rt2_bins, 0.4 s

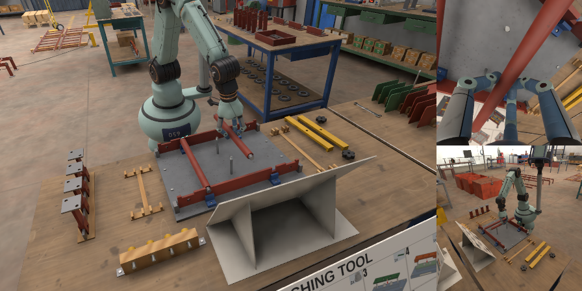R 429 150 144, 0 11 -99, -1 99 11, 14, tips 0 -23 147, 6 9 141, -6 9 140. Base. Camera 1174 -179 676, -77 27 -58, 36 93 -4

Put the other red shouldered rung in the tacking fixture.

0 126 187 112 128 128 128 255 128 128 128 128 128 128 128 128 128 128 128 128
